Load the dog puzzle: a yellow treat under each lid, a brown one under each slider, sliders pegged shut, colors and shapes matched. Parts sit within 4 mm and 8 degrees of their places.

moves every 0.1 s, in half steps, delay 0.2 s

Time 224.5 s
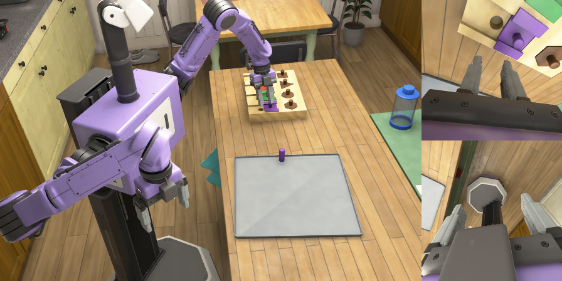C539 R458692418500600500423500436094e383671405 L535752612508597478594499533033e496639580

L517502373511500505500
L517500373511500505500
L517500373512500503500
L517500373512500503500e460504441
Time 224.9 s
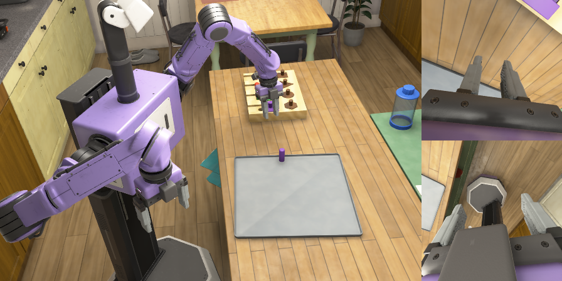C539 R458692417500600500423500436094e383671405 L538752591505599485594500533033e491639562

L519500372512500503500e464498465
L518500374511500505500e473496483
L519500382509502504500e482500482
L517500395509500504500e490504484
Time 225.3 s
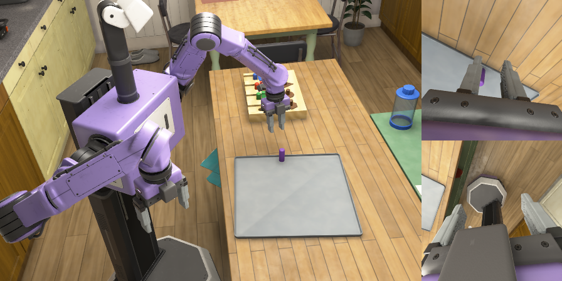C539 R458692417500600500423500436094e383671405 L541752569503600493594500533033e484640549

L514500416510500503500e496504489
L509500440508500502500e502502496
L506500465
hold
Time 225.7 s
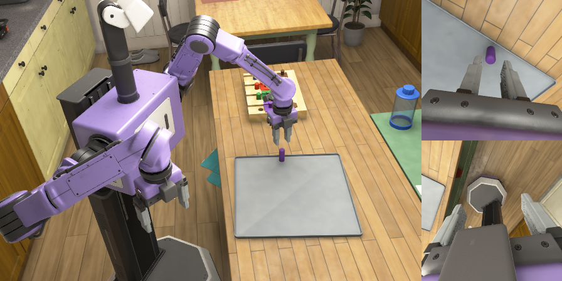C539 R458692417500600500423500436094e383671405 L543753553500600499594500533033e482641546

hold
hold
hold
L499522511e522500519
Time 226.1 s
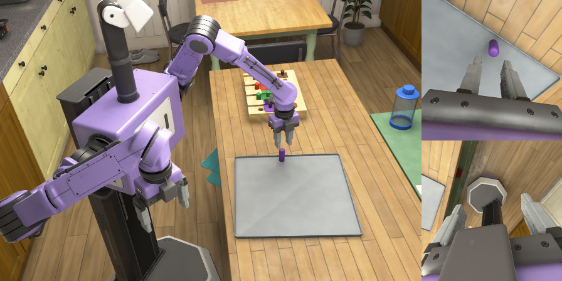C539 R458692418500600500423500436094e383671405 L544753550500600500594500533033e482641546

L498546519e538506527
L496556518e542512523
L498550513e533516509
L500534504
L498520499
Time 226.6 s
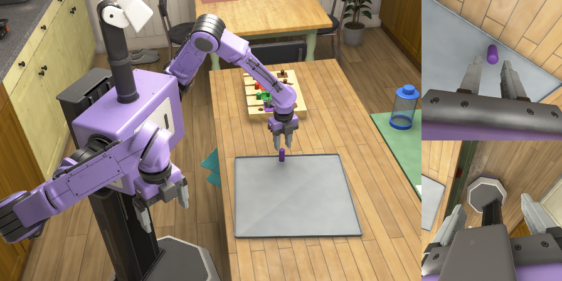C539 R458692417500600500423500436094e383671405 L544758552500600500594500533033e487641549

L498510499500500500500
hold
hold
L500500500500500500467
